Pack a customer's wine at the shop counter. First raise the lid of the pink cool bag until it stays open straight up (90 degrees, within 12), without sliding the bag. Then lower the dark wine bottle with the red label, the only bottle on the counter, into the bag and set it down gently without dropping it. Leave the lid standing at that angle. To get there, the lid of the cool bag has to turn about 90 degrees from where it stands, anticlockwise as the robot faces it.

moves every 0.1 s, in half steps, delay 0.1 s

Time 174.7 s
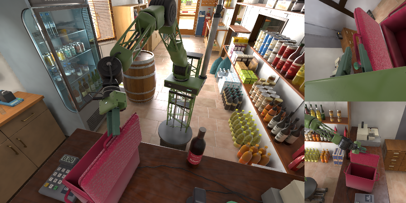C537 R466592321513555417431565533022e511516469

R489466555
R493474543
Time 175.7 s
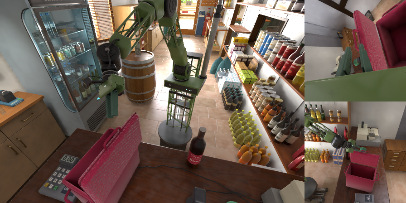C537 R465585333513555418430564532022e513509478

R584486539498482513500
R600494548497474519516
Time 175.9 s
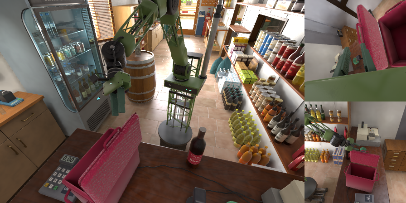C537 R473583337515555418425561527036e518504482

R611506553496468524500
R616512556496464528513
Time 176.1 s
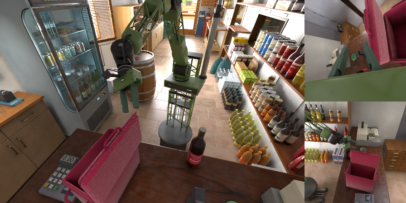C537 R485583343519555419418554517046e523500486

R613524554494462530500
R610532554492462531512
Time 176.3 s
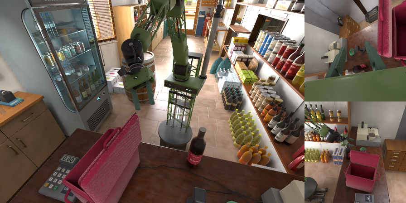C537 R497585349524555420411545504056e528496490

R609542553492460531500
R608546551491460532511
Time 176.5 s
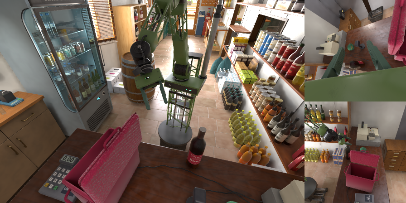C537 R508589355529555422407534489065e532493493

R606556547491460532500
R603562544490460529500
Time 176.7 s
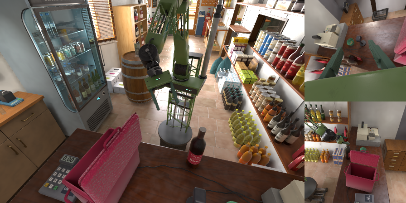C537 R520595360533556424406522475074e536492494

R598570541492462526500
R594578536494466523500
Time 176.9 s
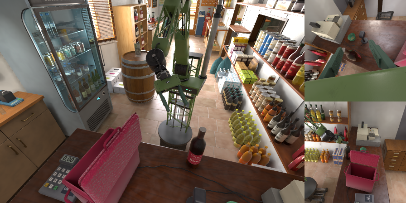C537 R530602365538557427408511461074e539492493

R585582528495470518500
R572578522497474515500
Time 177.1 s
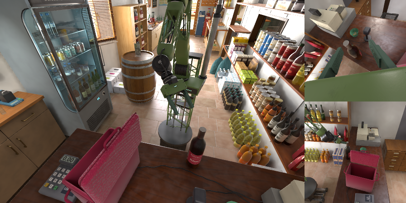C537 R539611368542558430413504451074e541493490

R550566514501480510500
R535548509502488504500
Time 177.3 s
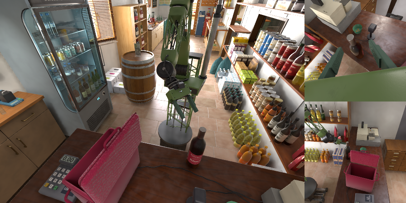C537 R545618370544560433417500445074e542495486

R517524504
hold
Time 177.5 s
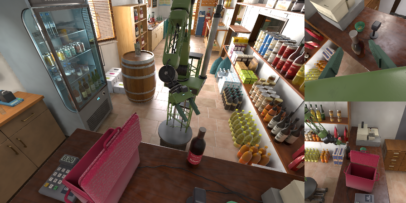C537 R547621371546560434418500443074e542496484

hold
hold
hold
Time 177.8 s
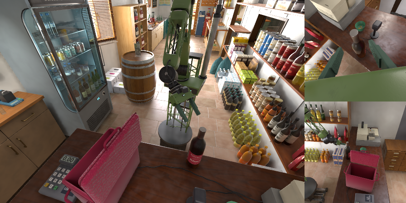C537 R547621371546560434418500443074e542496484

hold
R509512487500500500497
R518524473500500500494
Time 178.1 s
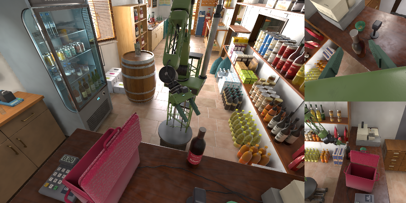C537 R548621371546560434418500443074e542497483

R526538457
R531542451500500500493
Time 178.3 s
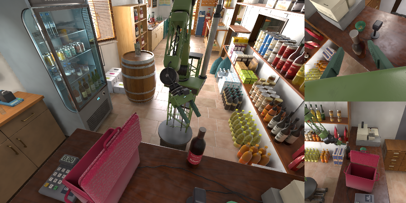C537 R550625367546560434418500443068e543499479

R533544450
R534544453500500500492
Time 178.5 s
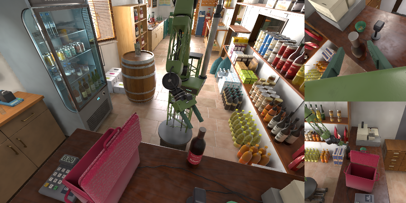C537 R554629362546560435418501443061e544503473

R528538458
R523530465499500502496
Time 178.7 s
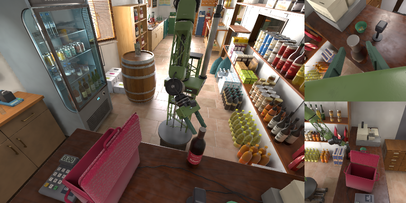C537 R557634357546560435418500443053e545507468

R517522475
R511514483
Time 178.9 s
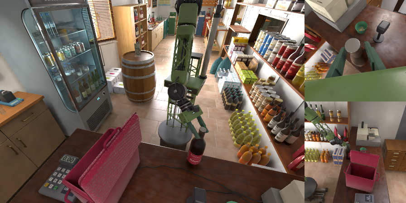C537 R559637353545560435418500443050e546509465

R506508492
R502504497
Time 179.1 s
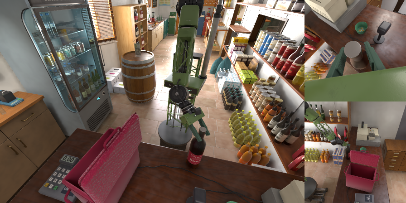C537 R560638352545560434418500443050e547510463

hold
R500500500500500500460
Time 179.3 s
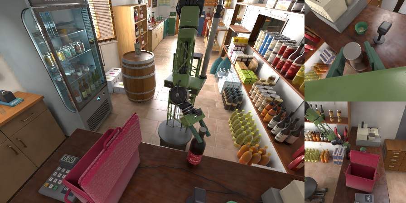C537 R561639352545560434418500443050e547510463

R500500500500500500460
R500500500500500500460
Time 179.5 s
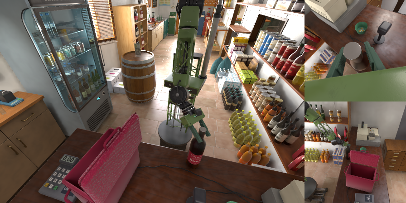C537 R561639352545560434418500443046e547510463

R499500502500500500460
R500500500
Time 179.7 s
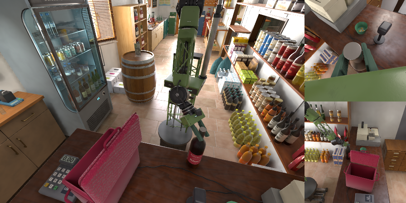C537 R561639352545560434418500443030e547510463

hold
hold
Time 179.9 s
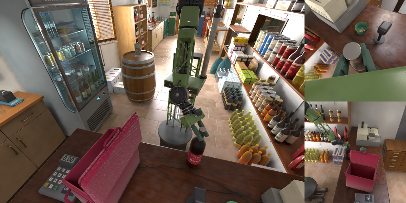C537 R561639352545560434418500443030e547510463

hold
R500480500
R499456502
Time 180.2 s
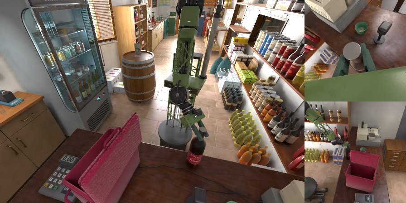C537 R561638351545560435418500443030e547509464

R499424502
R497398505
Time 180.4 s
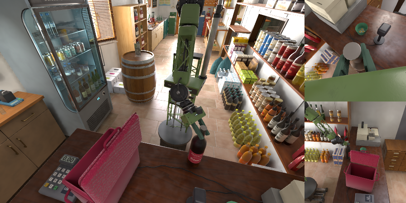C537 R561632352546561435418500443030e548506468

R488386504
R480386508
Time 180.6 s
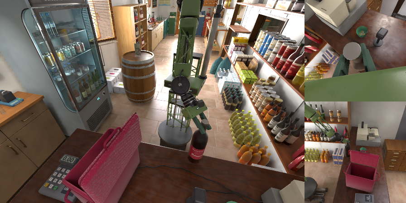C537 R560620352546561435418500443030e549501474

R468390508497504501500
R458394508497506501500
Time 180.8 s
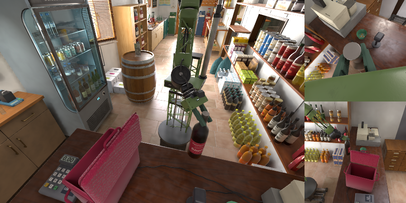C537 R557609353545560434417500444030e549497481

R446400509497506501500
R435408512499508502500
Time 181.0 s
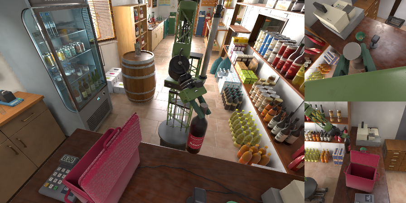C537 R551599353544560433416500445030e548494487

R426414513499510502500
R421416517500512500500
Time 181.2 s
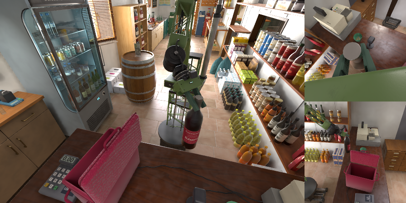C537 R544590354541561432414500449030e546491492

R416422518498516499500
R414426517497518501500
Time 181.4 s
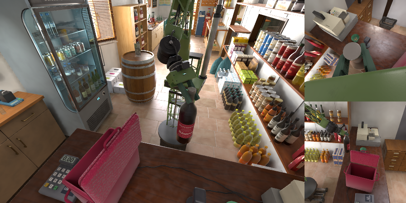C537 R535582356538560430412501453030e544489497

R412432520499518502500
R407438527500518500500
